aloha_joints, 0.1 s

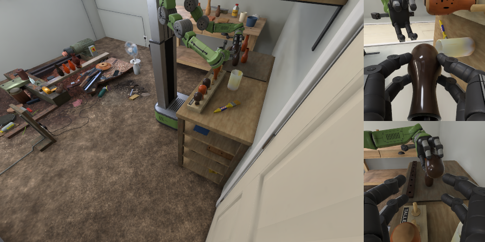R joints 22 -8 73 15 129 -140 39, 491 -117 1049, 2 98 -19, 100 -2 0, 55, tips 18 -35 147, 18 36 147, -18 36 147, -18 -35 147. L joints 11 -12 42 65 111 -106 -55, 523 31 1034, 24 -95 -21, 1 22 -97, 34, tips 19 25 146, 18 -25 146, -18 -24 146, -18 25 146. Torso joints 806. Base. Camera 721 -1198 1514, -31 59 -75, 88 48 1
[0.185, -0.212, 0.727, 1.142, 1.935, -1.846, -0.953, 0.27, 0.019, 0.025, 0.146, 0.018, -0.025, 0.146, -0.018, -0.024, 0.146, -0.018, 0.025, 0.146, 0.389, -0.146, 1.273, 0.270, 2.245, -2.436, 0.681, 0.44, 0.018, -0.035, 0.147, 0.018, 0.036, 0.147, -0.018, 0.036, 0.147, -0.018, -0.035, 0.147, 0.806, 0.000, 0.000, 0.000]

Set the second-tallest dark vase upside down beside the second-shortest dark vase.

[0.168, -0.271, 0.714, 1.170, 2.042, -1.804, -0.987, 0.15, 0.019, 0.001, 0.136, 0.018, 0.009, 0.130, -0.018, 0.009, 0.132, -0.018, -0.010, 0.130, 0.347, -0.120, 1.206, 0.243, 2.335, -2.397, 0.633, 0.44, 0.018, -0.036, 0.147, 0.018, 0.036, 0.147, -0.018, 0.036, 0.147, -0.018, -0.036, 0.147, 0.806, 0.000, 0.000, 0.000]
